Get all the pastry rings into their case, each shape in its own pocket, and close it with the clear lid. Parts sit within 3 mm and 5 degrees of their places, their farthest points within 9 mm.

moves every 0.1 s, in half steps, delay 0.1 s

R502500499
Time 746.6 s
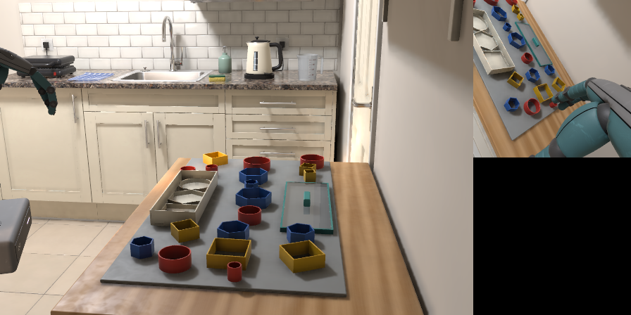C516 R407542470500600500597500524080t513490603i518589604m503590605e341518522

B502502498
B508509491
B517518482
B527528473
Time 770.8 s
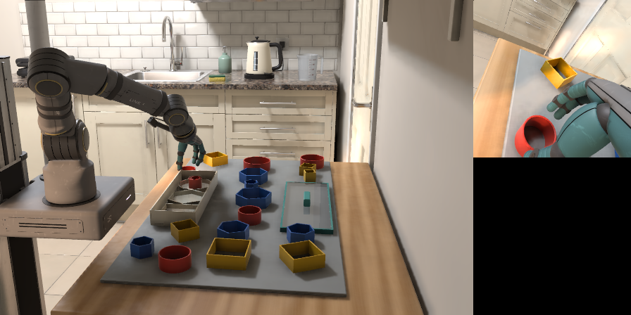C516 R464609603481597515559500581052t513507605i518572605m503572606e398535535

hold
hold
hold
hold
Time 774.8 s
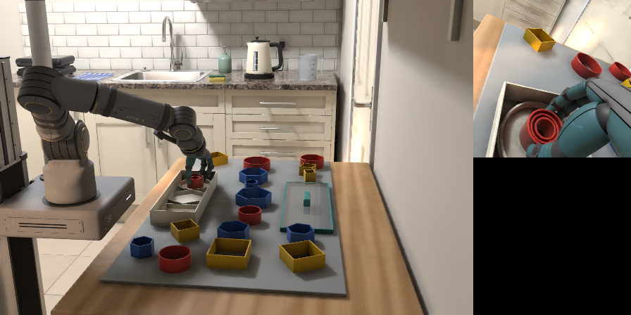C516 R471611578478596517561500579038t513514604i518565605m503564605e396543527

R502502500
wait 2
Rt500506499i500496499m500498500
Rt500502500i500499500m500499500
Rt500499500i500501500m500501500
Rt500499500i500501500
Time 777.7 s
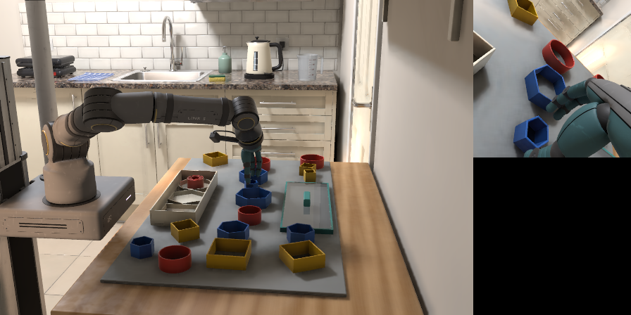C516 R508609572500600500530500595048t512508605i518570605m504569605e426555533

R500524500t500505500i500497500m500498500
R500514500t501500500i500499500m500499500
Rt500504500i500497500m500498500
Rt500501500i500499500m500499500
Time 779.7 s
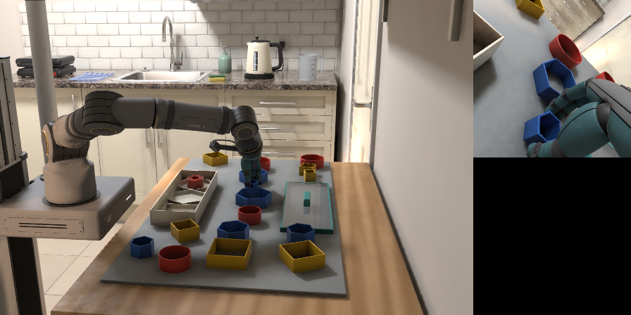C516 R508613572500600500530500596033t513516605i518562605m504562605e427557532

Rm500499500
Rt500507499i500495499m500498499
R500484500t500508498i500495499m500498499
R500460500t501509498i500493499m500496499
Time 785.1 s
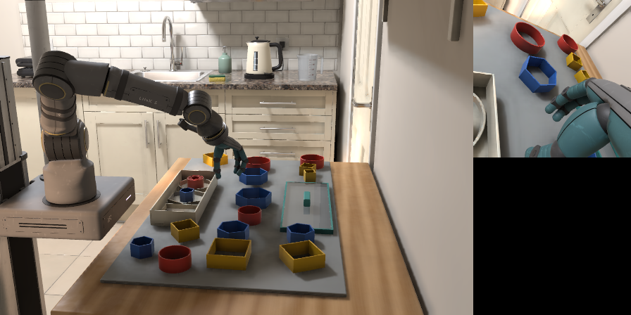C516 R498603568493599510583500555045t513510605i518568606m504568605e409536537

R636500562508542503500
R636500562508542503500
R636500562508542503500
R636500562508544501500
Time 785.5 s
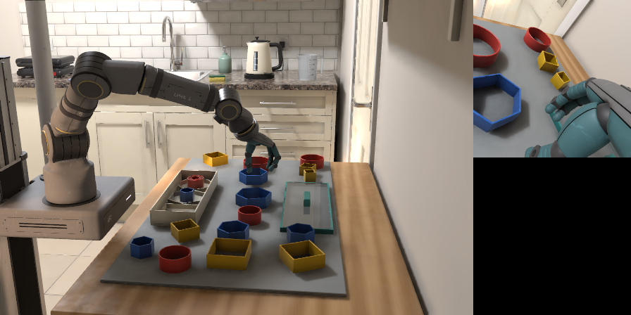C516 R519603578493598516593500536045t513510605i518568606m504568605e425540547

R634502560508542501500
R626504557508540501500
R613508551508536499500
R590514542506530499500
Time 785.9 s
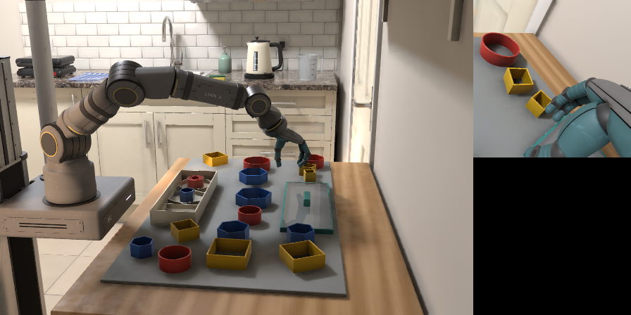C516 R537603586495598521598501518045t513510605i518568606m504568605e437546556

R564520531504522500500
R538518518502514500500
hold
R508506501500504498500
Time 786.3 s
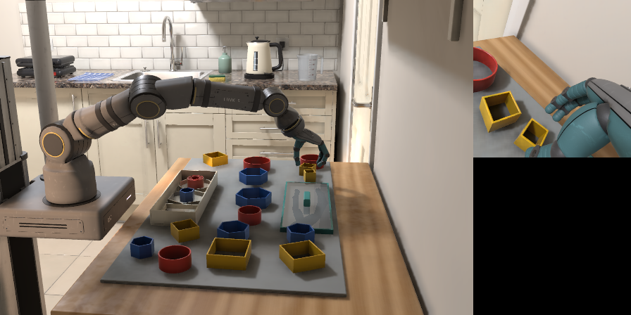C516 R549605592498597525600501504045t513510605i518568606m504568605e446556566

R502502498
hold
hold
R498510498t500504500i499497500m500497500
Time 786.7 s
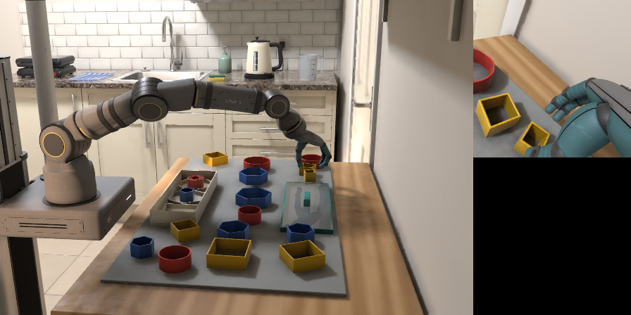C516 R549606592499597524600500503045t513510605i518568606m504568605e446556567

R498522498t500505500i499498500m500499500
R498534498t500509499i499496499m500498499
R498538498t500502500i500498500m500499500
R498532498t500499500
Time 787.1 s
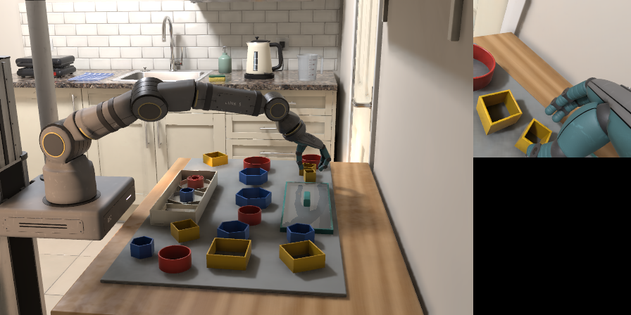C516 R549609592499597524600500503038t513515605i517566606m504566605e446556566

R498524498
hold
hold
hold
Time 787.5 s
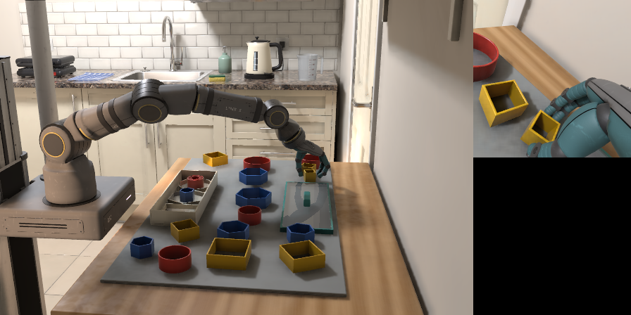C516 R549613592499597524600500503038t513514605i518565606m504565605e446557566

hold
R500500500
hold
Rt500505500i500493499m500495500
hold
Rm500495500
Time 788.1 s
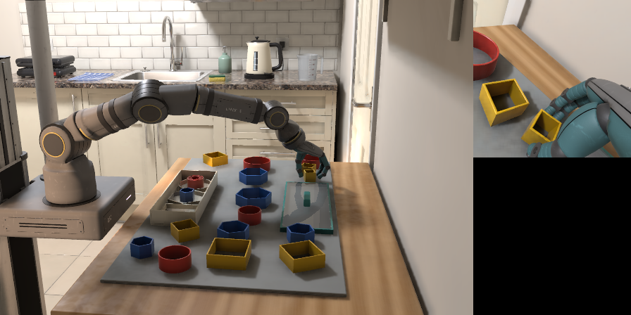C516 R549613592499597524600500503031t513517605i518560605m504562605e447557566

Rt500504500i500497500m500495500
Rm500499500
Rt500507498i500496499m500499499
R500484498t500508498i500495499m500499499
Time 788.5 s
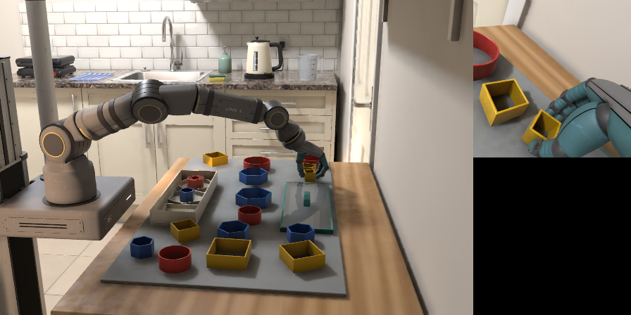C516 R549613592499597524600500503027t513519605i518558605m504559605e447557566

R500460498t501509498i500494499m500497499
R487434490t501507499e482470488
R462418472500502500500e460442471
R433424450500504500500i500494499
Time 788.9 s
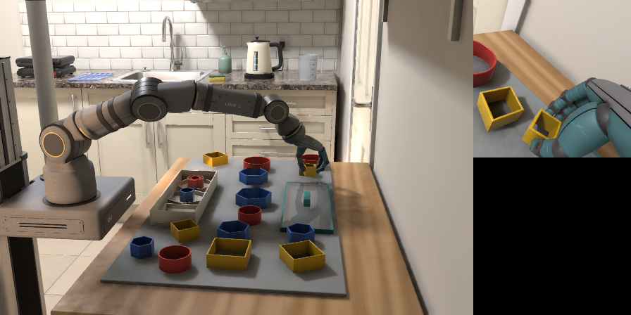C516 R549608592499597524600500503025t513520604i518558605m504559605e446556566

R405446429500506500500
R385472417500506500500
R374490408500506502500
R370498407500506502500
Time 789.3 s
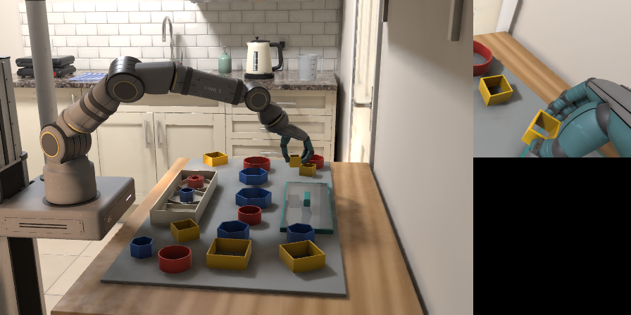C516 R535599582501597524600499500025t513520604i518557605m504558605e434542558

R370502405500508502500
R370502405500508502500
R370502405500508502500
R370502405500506502500
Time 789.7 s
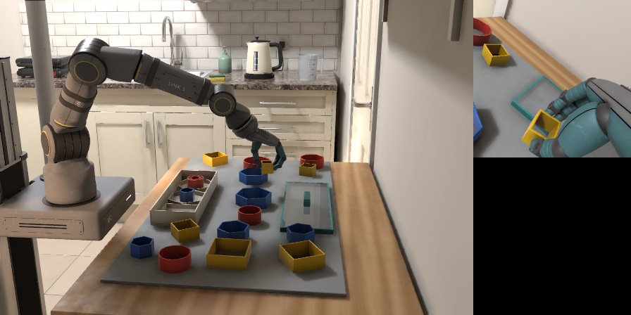C516 R513599566502597524600499495025t513520604i518557605m504558605e412529551

R370502405500506502500e383472484
R372502405500506502500e385480486
R372500405500506502500e386488488
R372500407500506502500
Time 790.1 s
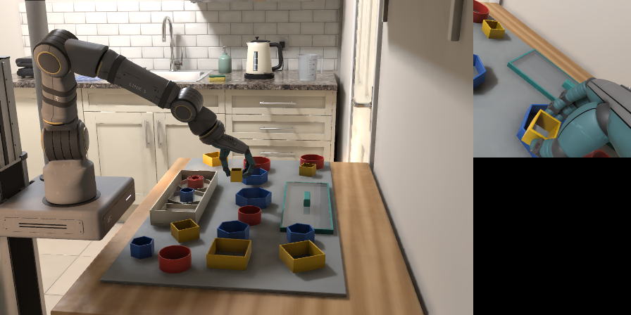C516 R494600551502597524600500492025t513520604i518557605m504558605e395525549

R372500407500506502500
R376500410500506500500
R385502413500506500500
R403508427
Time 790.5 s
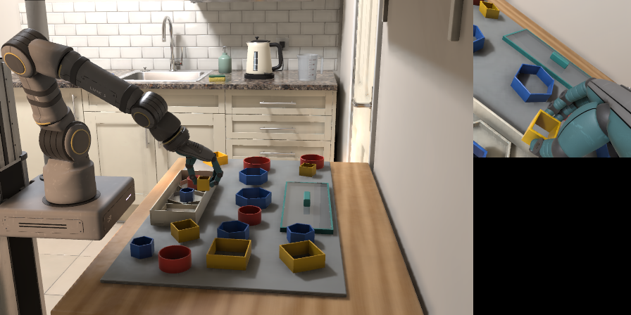C516 R477600539503597524599500489025t513520604i518557605m504558605e382525548

R425516445500504500500
R452520466
R476514481
hold
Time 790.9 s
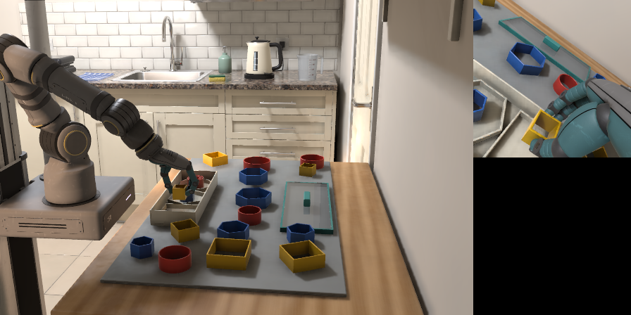C516 R465602531504597524599500487025t513520604i518557605m504558605e370528547

R498502496500500502500
hold
Rt502508498i499494498m500498500
hold
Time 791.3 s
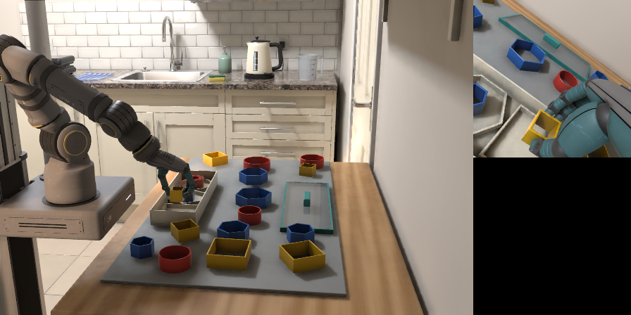C516 R465603530503597524599500487025t513520604i518557605m504558605e370528547

R502504498502502500500
R500510498508506499500
R500520496510508499500
R500530498
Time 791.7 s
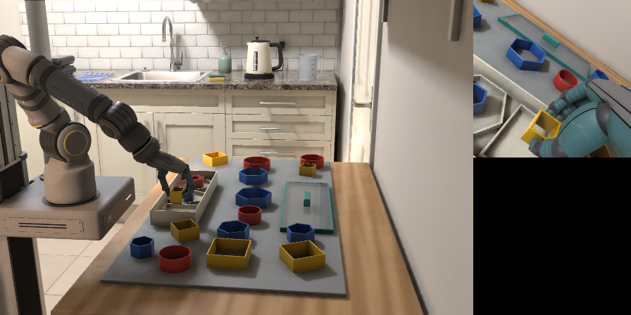C516 R464604530504596527599500484025t514520604i517557605m504558605e370529546

R502538498
R502542500
R502538500
R502530500
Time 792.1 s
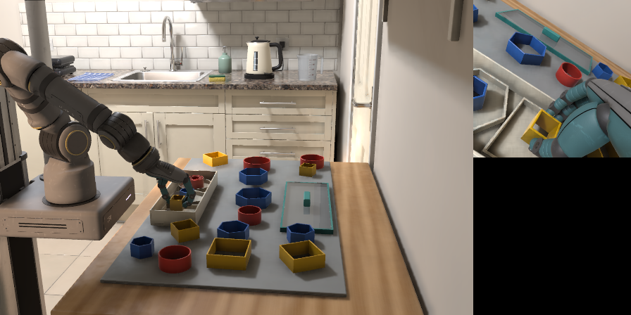C516 R464610530504596529599500483025t514520604i517557605m504558605e371530543

R502520500
Rt500508499m500499500
R500504500
hold
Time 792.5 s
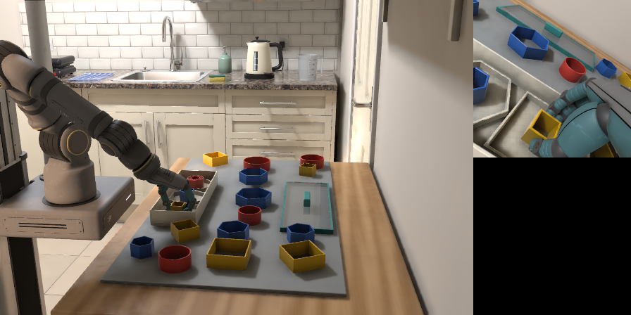C516 R465612530504596529599500483025t513520604i517557605m504558605e371531542

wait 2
Rt500504499i500497499
Rt500499500i500499500m500499500
Ri500501500m500501500
Rt500498500i500502500m500502500
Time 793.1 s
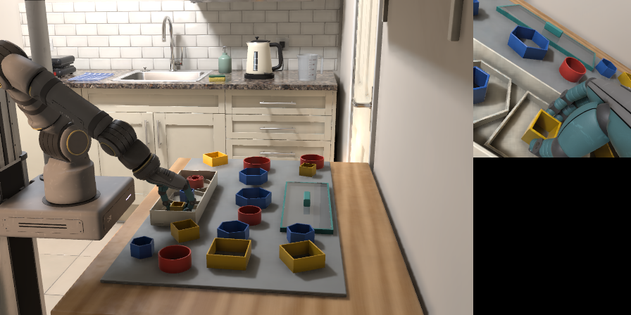C516 R464612530504596528599500483027t513519605i517558605m504558605e371531542

R502496500t500498500i500503500m500503500
R502490500t500497500i500503500m500504500
R502468498500498500500t500495500i500506500m500506500
R499450492498498500500
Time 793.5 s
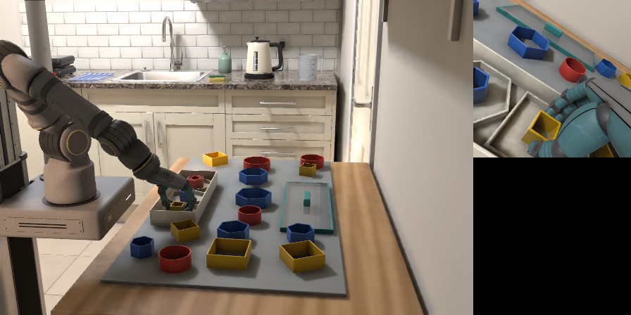C516 R465611530504596528599500483032t513516605i517561605m504562605e371531543

R489446459492496501500i500504500
R479456422486494502500
R468474387480492502500i500501500
R464488367476492503500
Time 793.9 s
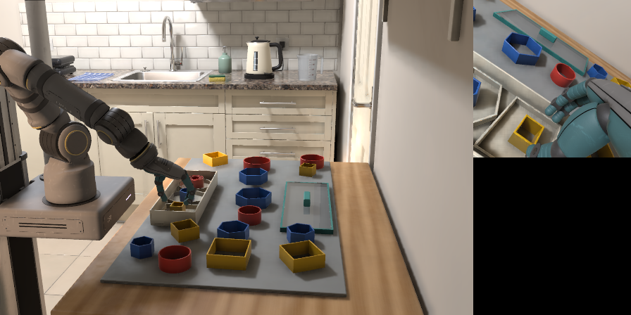C516 R463604524504597524599500485040t513513605i517565605m504566605e369530544

R461496360474490503500
R459500358472490503500
R462502366474492503500
R463504378476492503500
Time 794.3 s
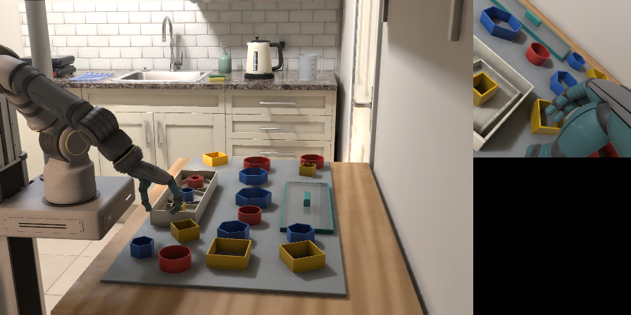C516 R457603502502599512600500490040t513513605i517566605m504566605e368535538

R472510401480494502500
R479514426484496502500
R489514455
hold
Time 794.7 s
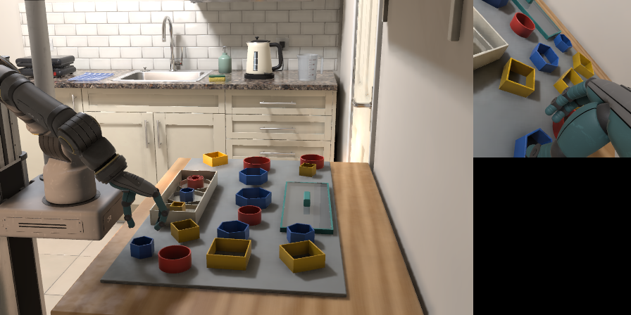C516 R452605487500600502600500494040t513513605i517566605m504566605e368539534

hold
R500500498
hold
hold
hold
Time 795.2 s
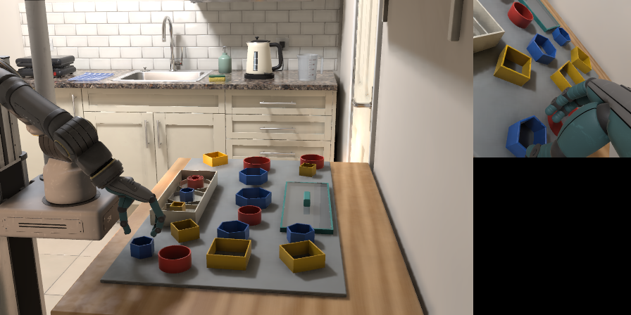C516 R451605485500600500600500493040t513513605i517566605m504566605e368539534

R502500500t500498500i500503500m500503500
R502502500t500495500i500505500m500505500
R502504498
R502506498
R502514498
